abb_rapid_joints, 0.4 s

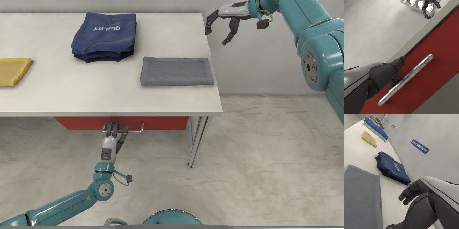R joints 90 9 -27 14 73 -67 -66, 733 -163 961, 15 21 -97, 55 80 26, 57, tips 15 11 124, 21 83 126, 4 83 126. L joints 13 34 -60 79 -98 -62 137, 476 224 688, 85 0 -53, -53 0 -85, 0, tips 65 -95 80, 23 -81 105, 4 -84 111. Torso joints 257. Base. Head 0 56. Camera 160 0 1299, 56 0 -83, 0 -100 0
T_ROB_R: MoveAbsJ [90.5,8.5,-26.5,14.3,73.4,-67.3,-65.7], vmax, fine, tool0;
T_ROB_R: g_MoveTo 57.0;
T_ROB_R: Set_thumb [14.7,10.6,124.3];
T_ROB_R: Set_index [21.0,82.8,125.5];
T_ROB_R: Set_middle [3.6,82.6,125.7];
T_ROB_L: MoveAbsJ [13.0,33.7,-60.0,78.9,-97.8,-61.8,137.1], vmax, fine, tool0;
T_ROB_L: g_MoveTo 0.0;
T_ROB_L: Set_thumb [64.8,-95.3,79.6];
T_ROB_L: Set_index [23.0,-80.5,105.1];
T_ROB_L: Set_middle [4.5,-84.4,111.1];
Set_torso [256.7];
Set_base [0.0,0.0,0.0];
Set_head [0.1,56.0];

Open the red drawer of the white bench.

T_ROB_R: MoveAbsJ [90.3,8.6,-26.6,14.8,73.4,-67.3,-65.5], vmax, fine, tool0;
T_ROB_R: g_MoveTo 57.5;
T_ROB_R: Set_thumb [14.8,10.7,124.3];
T_ROB_R: Set_index [21.0,82.4,125.5];
T_ROB_R: Set_middle [3.6,82.8,125.7];
T_ROB_L: MoveAbsJ [14.3,32.1,-61.3,73.8,-100.0,-62.3,141.1], vmax, fine, tool0;
T_ROB_L: Set_thumb [64.5,-95.9,80.2];
T_ROB_L: Set_index [22.6,-80.3,104.5];
T_ROB_L: Set_middle [4.4,-84.3,111.1];
Set_base [0.1,0.0,0.0];
